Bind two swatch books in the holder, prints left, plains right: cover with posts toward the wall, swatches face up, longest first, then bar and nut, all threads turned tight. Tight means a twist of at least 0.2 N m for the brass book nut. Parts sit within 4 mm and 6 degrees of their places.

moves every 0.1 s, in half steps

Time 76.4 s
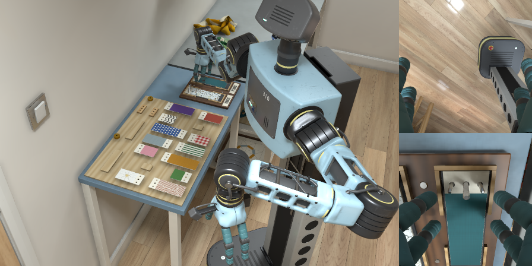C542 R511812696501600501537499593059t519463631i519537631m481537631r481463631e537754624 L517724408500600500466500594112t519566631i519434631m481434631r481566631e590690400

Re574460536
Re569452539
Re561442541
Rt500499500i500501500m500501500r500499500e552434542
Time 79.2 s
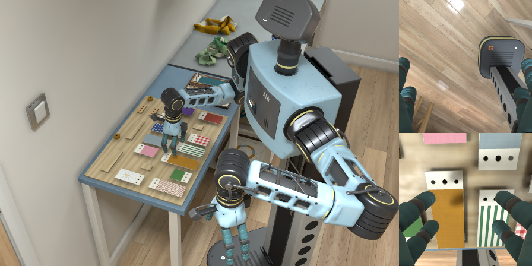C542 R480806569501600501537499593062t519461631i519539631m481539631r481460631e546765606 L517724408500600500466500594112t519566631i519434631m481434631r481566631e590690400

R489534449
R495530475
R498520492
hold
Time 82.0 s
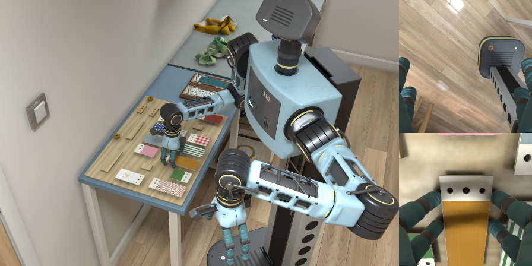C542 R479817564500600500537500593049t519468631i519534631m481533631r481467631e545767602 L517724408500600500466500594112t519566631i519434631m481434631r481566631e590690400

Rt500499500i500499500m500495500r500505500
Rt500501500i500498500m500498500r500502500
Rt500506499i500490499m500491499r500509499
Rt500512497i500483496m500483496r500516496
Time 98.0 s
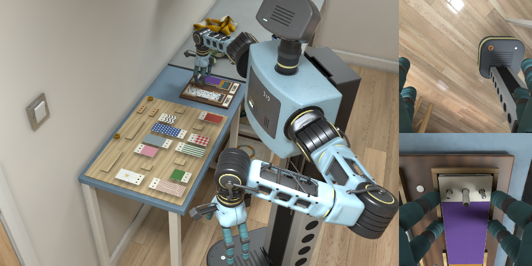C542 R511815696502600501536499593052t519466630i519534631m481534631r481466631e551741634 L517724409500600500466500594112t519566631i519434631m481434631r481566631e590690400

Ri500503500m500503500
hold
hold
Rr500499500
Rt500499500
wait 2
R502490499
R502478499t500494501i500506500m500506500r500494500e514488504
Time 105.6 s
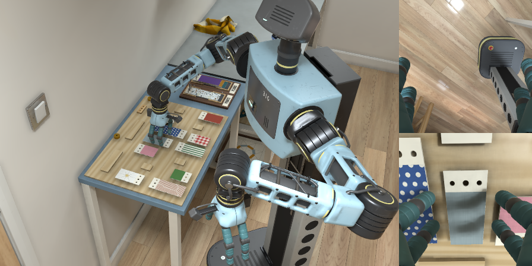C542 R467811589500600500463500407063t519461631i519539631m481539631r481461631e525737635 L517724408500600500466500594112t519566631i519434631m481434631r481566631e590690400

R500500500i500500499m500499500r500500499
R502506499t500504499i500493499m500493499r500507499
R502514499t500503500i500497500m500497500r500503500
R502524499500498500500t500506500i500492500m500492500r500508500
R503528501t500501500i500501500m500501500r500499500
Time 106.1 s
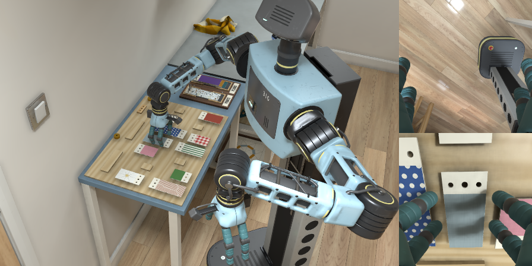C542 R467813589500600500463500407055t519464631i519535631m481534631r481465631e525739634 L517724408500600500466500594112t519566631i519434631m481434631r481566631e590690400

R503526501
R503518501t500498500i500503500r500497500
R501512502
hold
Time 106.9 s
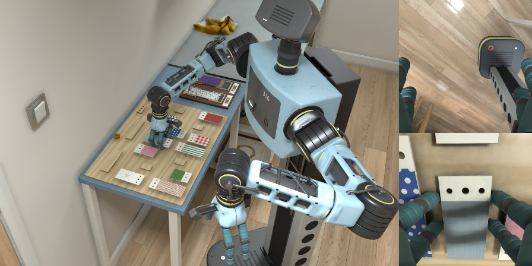C542 R467817589500600500463500407051t519466631i519533631m481533631r481467631e526740633 L517724408500600500466500594112t519566631i519434631m481434631r481566631e590690400

Rt500505500i500495500m500495500r500505500
Rt500501500i500499500m500499500r500502500
Rt500506499i500491499m500491499r500509499
R502500499t500511498i500483497m500483497r500517497
Rt500514497i500479495m500479495r500521495
Rt500513497
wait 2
R503490501r500520495
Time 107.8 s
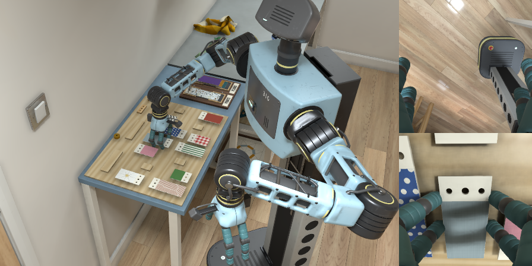C542 R467817589500600500463500407046t519469631i519531631m481530631r481469631e526740633 L517724408500600500466500594112t519566631i519434631m481434631r481566631e590690400

R504476502500502500500
R505454513500512500500
R512438530500526500500e519466526
R525436559500550500500e547464530
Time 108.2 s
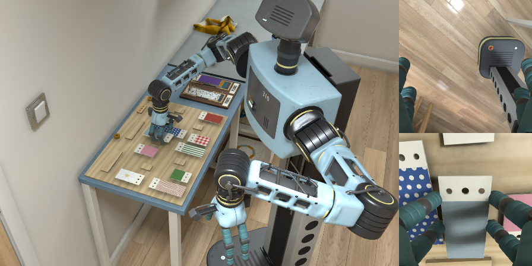C542 R468809591500600500455500410045t519469631i519531631m481531631r481469631e527737636 L517724408500600500466500594112t519566631i519434631m481434631r481566631e590690400

R537446589500574500500e583480524
R550466619502600499500
R559484644502618499500
R564494657503630498500
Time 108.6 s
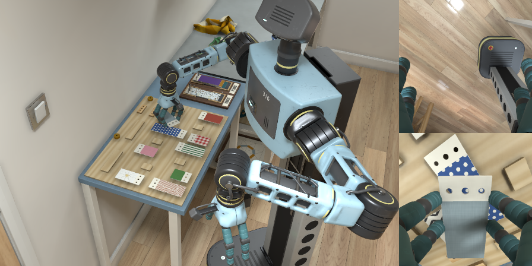C542 R476804611499600499414499448045t519469631i519531631m481530631r481469631e544736638 L517724408500600500466500594112t519566631i519434631m481434631r481566631e590690400

R567498665503634498500e619538457
R568500664503636498500e597546444
R568502664503636498500
R569504661503636498500
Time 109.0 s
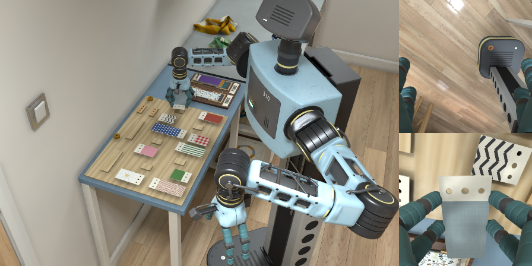C542 R486803638500600499403500523045t519469631i519531631m481530631r481469631e561742630 L517724408500600500466500594112t519566631i519434631m481434631r481566631e590689400

R569504661503636498500
R569504661503636498500
R569502661504636500500
R568502659504636500500
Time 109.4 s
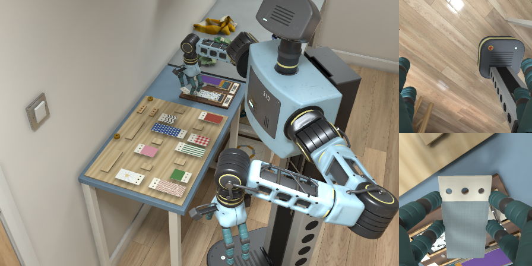C542 R498804664500600500448500585045t519469631i519531631m481531631r481469631e564746626 L517724408500600500466500594112t519566631i519434631m481434631r481566631e590689400

R567502657504634500500
R561502647503624501500
R557502631503612501500
R544506601504588500500
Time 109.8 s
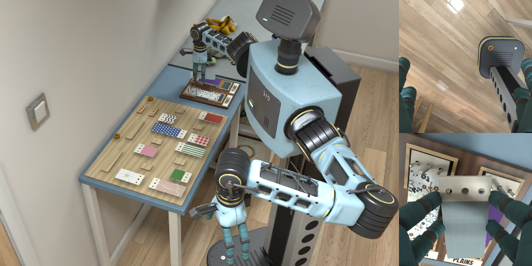C542 R508804689500600499515501599045t519469631i519531631m481531631r481469631e556746629 L517724409500600500466500594112t519566631i519434631m481434631r481566631e590690400

R533512573503564498500
R518514540503536498500
R511512519
hold
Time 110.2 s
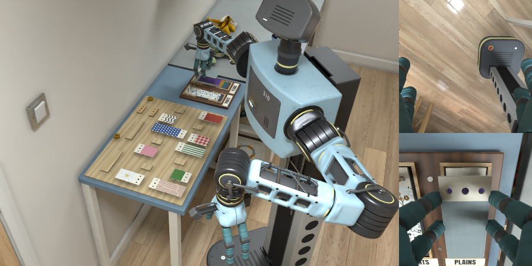C542 R511806696501600500536499593045t519469631i519531631m481530631r481469631e551745631 L517724409500600500466500594112t519566631i519434631m481434631r481566631e590690400

R503504501502502499500
hold
hold
hold
R502502499503500501500
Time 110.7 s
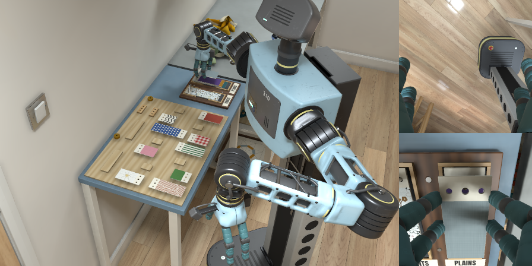C542 R511806696501600501536499593045t519469631i519531631m481530631r481469631e551745631 L517724409500600500466500594112t519566631i519434631m481434631r481566631e590689400

R500506500
R500510500502500503500
R500514500
hold
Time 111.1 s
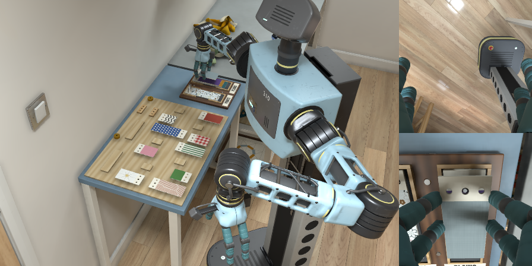C542 R511808696500600502536498593045t519469631i519531631m481530631r481469631e551745631 L517724409500600500466500594112t519566631i519434631m481434631r481566631e590689400

R502506499500500500500
hold
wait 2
R502504499
R502510499
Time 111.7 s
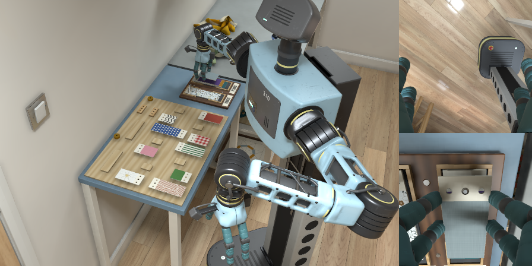C542 R511809696500600502537498593045t519469631i519531631m481530631r481469631e551746630 L517724409500600500466500594112t519566631i519434631m481434631r481566631e590689400

R502522499
R500530500
R500528500
R500522500t500509498i500485496m500485496r500515496
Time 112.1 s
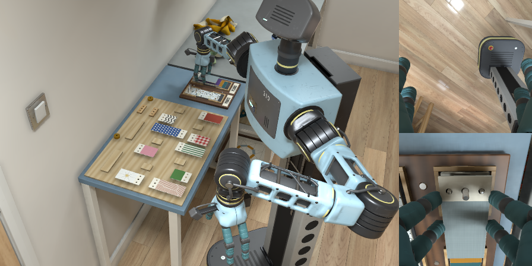C542 R511813696500600502537498593045t519469631i519531631m481530631r481469631e550746630 L517724409500600500466500594112t519566631i519434631m481434631r481566631e590689400

Rt500503500i500495499m500495499r500505499
Rt500499500i500501500m500501500r500499500
Rt500497500i500503500m500503500r500497500
Rt500495500i500505500m500505500r500495500
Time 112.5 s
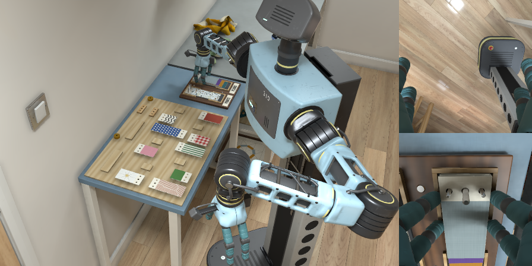C542 R511814696500600502537498593050t519467631i519533631m481533631r481467631e549747630 L517724408500600500466500594112t519566631i519434631m481434631r481566631e590689400

Rt500495500i500505500m500505500r500495500
Rt500497500
R502500499i500502500m500502500r500498500
hold
hold
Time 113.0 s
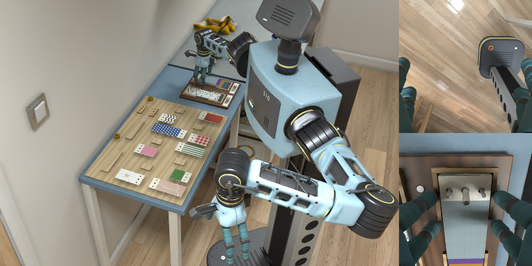C542 R511815696500600502537498593058t519463631i519537631m481537631r481463631e549747630 L517724409500600500466500594112t519566631i519434631m481434631r481566631e590689400

R500490500
R500480500t500497500i500502500m500502500r500498500
R501462497e519490505
R503450489i500502500m500502500r500498500
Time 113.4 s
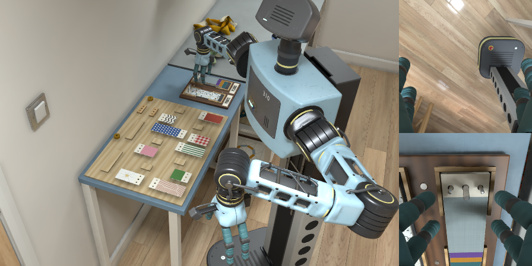C542 R511811696500600502536498593062t519461631i519538631m481538631r481462631e550746630 L517724409500600500466500594112t519566631i519434631m481434631r481566631e590689400

R504448470
R506456446
R510474413
R513486386497500499500
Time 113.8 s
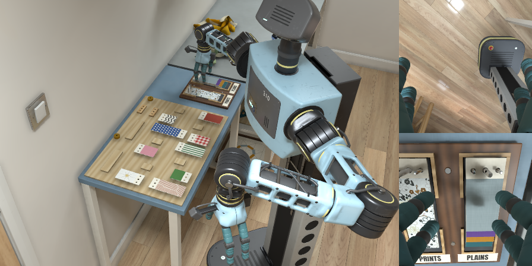C542 R511804686500600503536497593063t519460631i519539631m481539631r481461631e558748627 L517724409500600500466500594112t519566631i519434631m481434631r481566631e590689400

R514496363
R514500351
R514502344496500500500
R514502344
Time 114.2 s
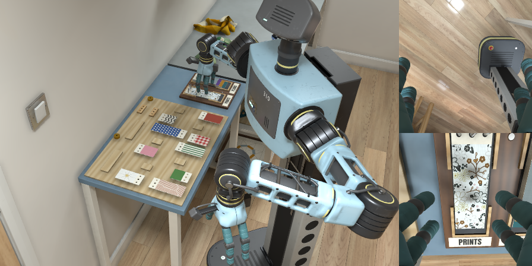C542 R513804662500600503536497593063t519460631i519539631m481539631r481461631e570754613 L517724408500600500466500594112t519566631i519434631m481434631r481566631e590689400

R514502344e557514414
R514502347495502499500
R513508361
R510514381
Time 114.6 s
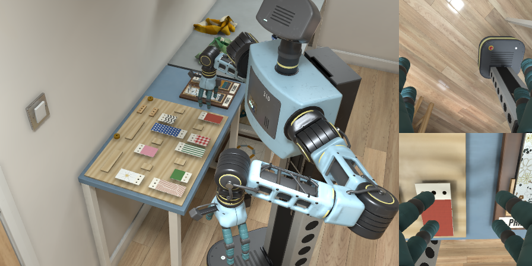C542 R515804637500600502537498593063t519460631i519539631m481539631r481461631e579756598 L517724408500600500466500594112t519566631i519434631m481434631r481566631e590689400

R508526413496500500500
R505534440
R504534467
R502528487
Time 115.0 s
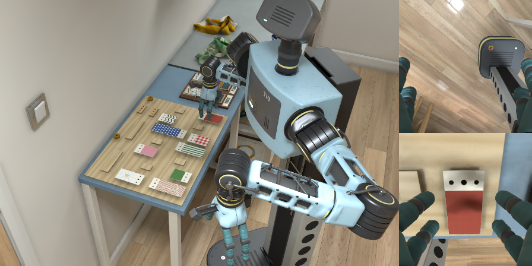C542 R516809627500600501537499593063t519460631i519539631m481539631r481461631e582756590 L517724408500600500466500594112t519566631i519434631m481434631r481566631e590690400

hold
R500508500
hold
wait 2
R501500502
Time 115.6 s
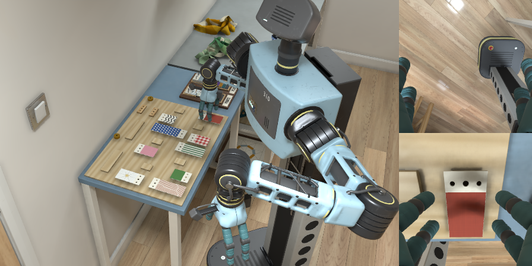C542 R516811627500600500537500593063t519460631i519539631m481539631r481461631e582757589 L517724408500600500466500594112t519566631i519434631m481434631r481566631e590690400

hold
hold
R500502504
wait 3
R502508499t500501500i500499500m500499500r500501500
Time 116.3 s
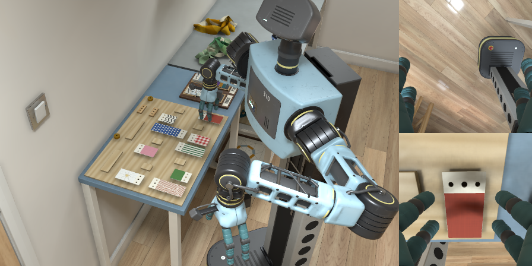C542 R516811627500600500537500593063t519460631i519539631m481539631r481461631e582757589 L517724408500600500466500594112t519566631i519434631m481434631r481566631e590690400

R502516499t500505500i500493500m500493500r500507500
R502526499498502501500t500501500i500499500m500499500r500501500
R502530499t500506500i500491499m500491499r500509499
R501526502t500500501i500501500m500501500r500499500
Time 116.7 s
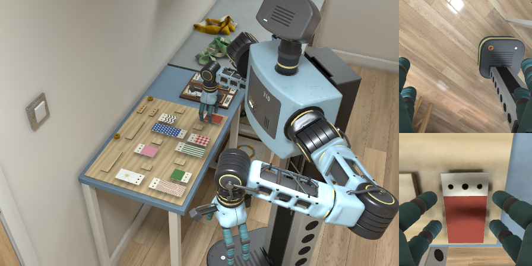C542 R516814627500600500537500593056t519463631i519535631m481535631r481465631e582757589 L517724408500600500466500594112t519566631i519434631m481434631r481566631e590690400

R501520502t500499500m500502500
Rt500498500
hold
hold
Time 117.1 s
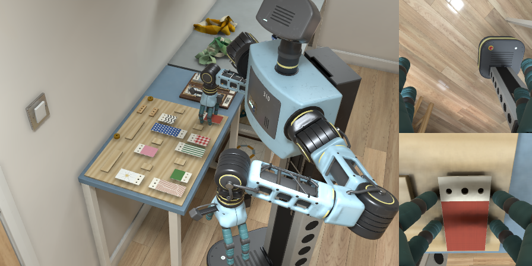C542 R516817627500600500537500593057t519463631i519536631m481537631r481464631e582757588 L517724408500600500466500594112t519566631i519434631m481434631r481566631e590690400

Rt500505500i500495500m500495500r500505500
hold
Rt500505500i500495500m500495500r500505500
Rt500505500i500495500m500495500r500505500
Rt500501500i500499500m500499500r500501500
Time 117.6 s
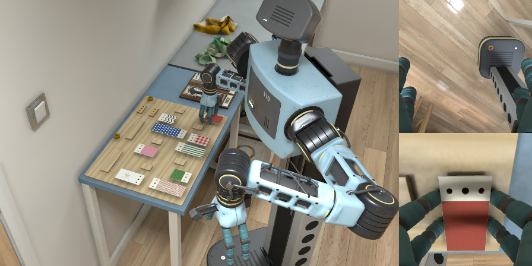C542 R516817627500600500537500593048t519468631i519532631m481532631r481468631e582757588 L517724408500600500466500594112t519566631i519434631m481434631r481566631e590690400

Rt500505499i500491499m500491499r500508499
Rt500510498i500483497m500483497r500516497
Rt500513497i500478495m500479495r500521495
Rt500513497i500479494
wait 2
R501492502
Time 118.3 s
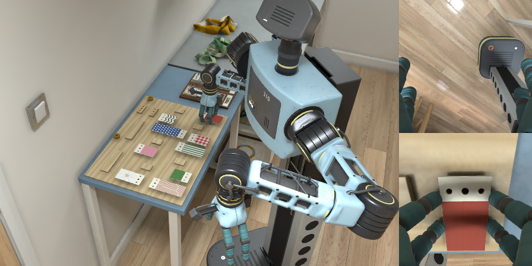C542 R516817627500600500537500593045t519469631i519531631m481531631r481469631e582757588 L517724408500600500466500594112t519566631i519434631m481434631r481566631e590690400

R500480504
R499458514
R497440532
R496438562
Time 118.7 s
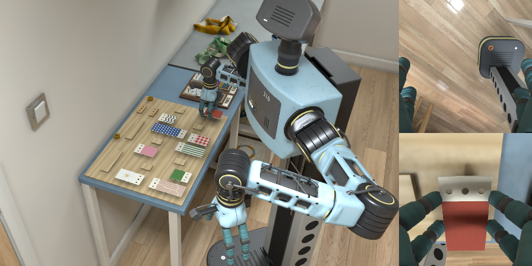C542 R516810630500600500538500593045t519469631i519531631m481531631r481469631e582757590 L517724408500600500466500594112t519566631i519434631m481434631r481566631e590690400

R493448592e478494570
R491468625
R488484648
R487494662502500499500
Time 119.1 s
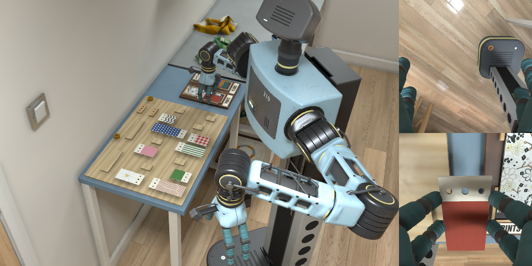C542 R514804650500600499537501593045t519469631i519531631m481531631r481469631e576756603 L517724408500600500466500594112t519566631i519434631m481434631r481566631e590690400

R485498667
R485498667
R486498665
R488498652
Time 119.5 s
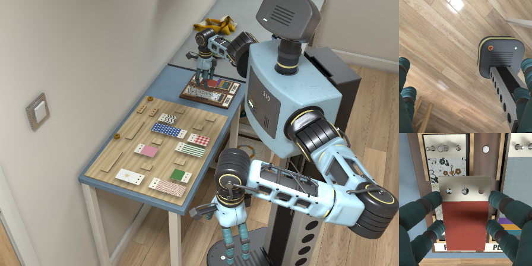C542 R512804678500600498537502593045t519469631i519531631m481531631r481469631e564752620 L517724408500600500466500594112t519566631i519434631m481434631r481566631e590690400

R489500633
R491504602
R495508572
R500510539
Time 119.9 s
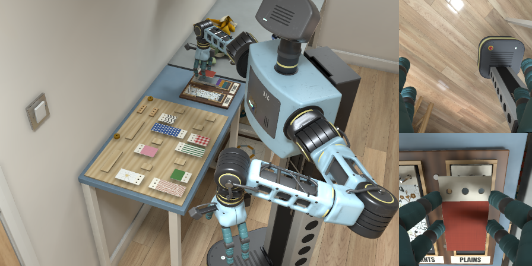C542 R511805695500600498538501593045t519469631i519531631m481531631r481469631e552745631 L517724409500600500466500594112t519566631i519434631m481434631r481566631e590690400

R501510518
hold
hold
hold
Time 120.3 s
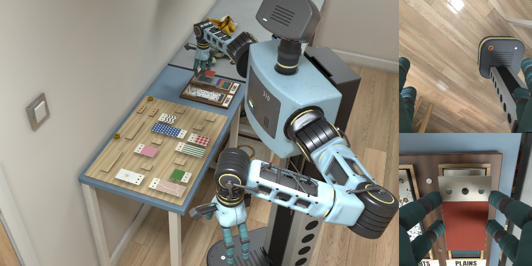C542 R511806696500600500537500593045t519469631i519531631m481531631r481469631e551744632 L517724409500600500466500594112t519566631i519434631m481434631r481566631e590690400

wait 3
R503500498
hold
hold
R502498499
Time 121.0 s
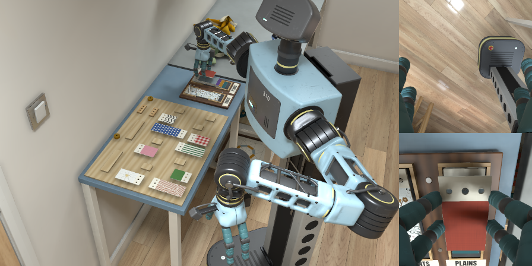C542 R511806696500600500537500593045t519469631i519531631m481531631r481469631e551744631 L517724409500600500466500594112t519566631i519434631m481434631r481566631e590690400

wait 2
R502502499502498499500
R502504499
R502510499
R500512500
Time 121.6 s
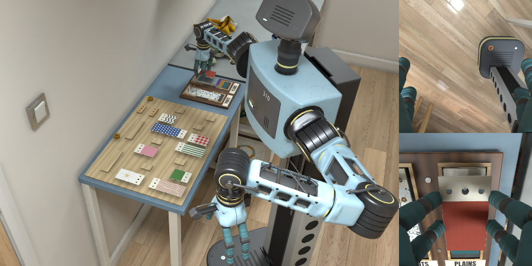C542 R511807696501600501537499593045t519469631i519531631m481531631r481469631e551745631 L517724409500600500466500594112t519566631i519434631m481434631r481566631e590690400

R500512500
hold
hold
hold
R502504499
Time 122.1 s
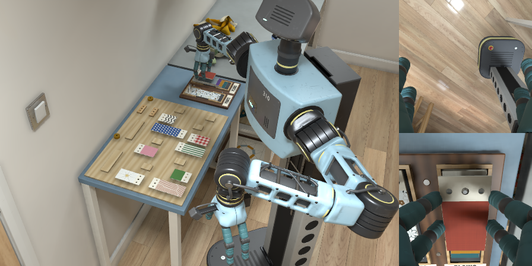C542 R511808696501600501537499593045t519469631i519531631m481531631r481469631e550745631 L517724409500600500466500594112t519566631i519434631m481434631r481566631e590690400

R502508499
R502518499
R502526499
R502526499
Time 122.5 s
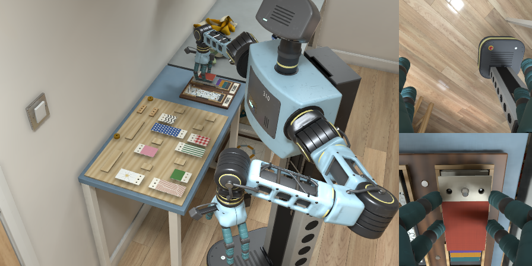C542 R511811696501600501537499593045t519469631i519531631m481531631r481469631e550745631 L517724409500600500466500594112t519566631i519434631m481434631r481566631e590690400

R500520500t500509498i500485496m500485496r500515496
R500510500t500503499i500495499m500495499r500505499
Rt500499500i500501500m500501500r500499500
Rt500497500i500503500m500503500r500497500
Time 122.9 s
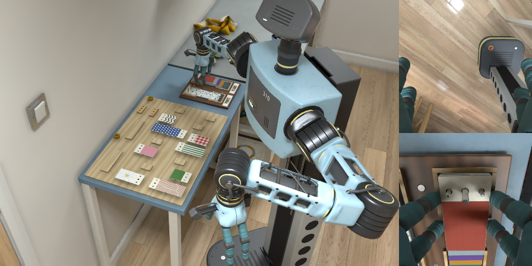C542 R511814696501600501537499593049t519468631i519532631m481532631r481468631e549746631 L517724409500600500466500594112t519566631i519434631m481434631r481566631e590690400

R502500499t500495500i500505500m500505500r500495500
Rt500495500i500505500m500505500r500495500
hold
Ri500502500m500502500r500498500
hold
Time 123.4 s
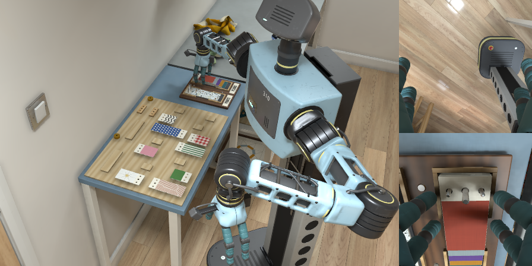C542 R511814696501600501537499593059t519463631i519537631m481537631r481463631e549746631 L517724409500600500466500594112t519566631i519434631m481434631r481566631e590690400

hold
R502490499
R502480499t500498500i500502500m500502500r500498500
R500462496
R495450487i500502500m500502500r500498500e524492502
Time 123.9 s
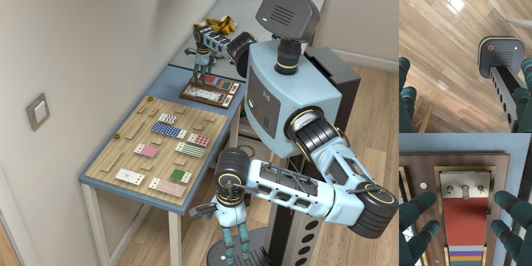C542 R511811696501600501537499593061t519461631i519538631m481538631r481462631e550746631 L517724409500600500466500594112t519566631i519434631m481434631r481566631e590690400

R485452465
R472462440
R456480408
R444490382
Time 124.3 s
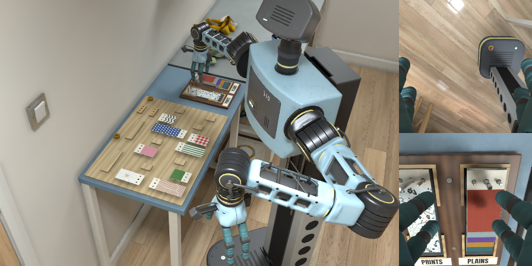C542 R507804687501600502537498593062t519461631i519539631m481539631r481461631e555747628 L517724409500600500466500594112t519566631i519434631m481434631r481566631e590689400

R438498363
R432500353
R430500349
R429500347
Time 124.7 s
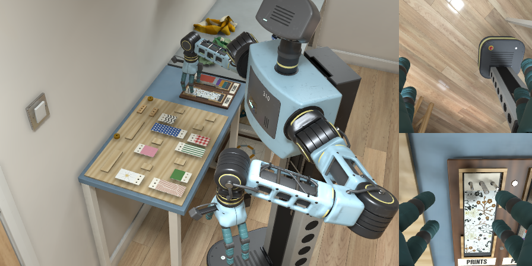C542 R495804664501600502537498593062t519461631i519539631m481539631r481461631e558754620 L517724408500600500466500594112t519566631i519434631m481434631r481566631e590689400

R429500347
R429500347497500502500e477532465
R429500347e469530467
R430500346e461528467
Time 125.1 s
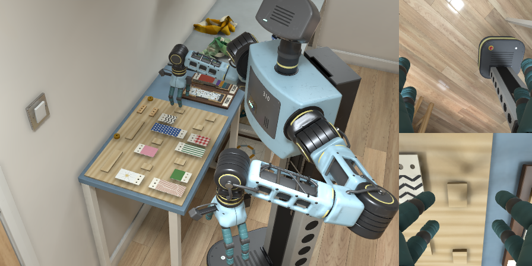C542 R483804639501600502537498593062t519461631i519539631m481539631r481461631e554760614 L517724408500600500466500594112t519566631i519434631m481434631r481566631e590690400

R430498349
R430498349
R430498349497500502500
R429498347
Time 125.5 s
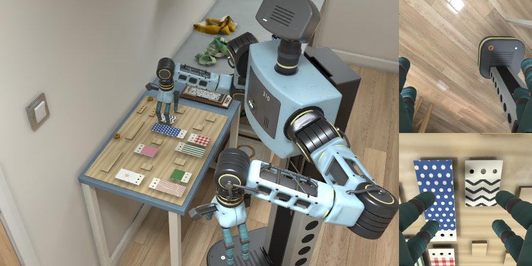C542 R471804614501600502537498593062t519461631i519539631m481539631r481461631e545765608 L517724408500600500466500594112t519566631i519434631m481434631r481566631e590689400

R430498349
R431500351
R436504364
R445512380e435508447
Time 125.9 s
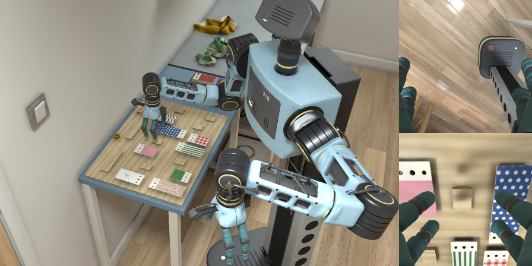C542 R459804589501600501537499593062t519461631i519539631m481539631r481461631e532768598 L517724408500600500466500594112t519566631i519434631m481434631r481566631e590690400

R457522409e454504460
R470534436
R485534465
R494528485
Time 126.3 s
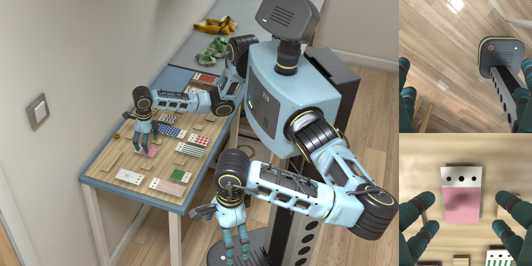C542 R453809576501600501537499593062t519461631i519539631m481539631r481461631e526769592 L517724408500600500466500594112t519566631i519434631m481434631r481566631e590690400

hold
hold
R501502502
hold
hold
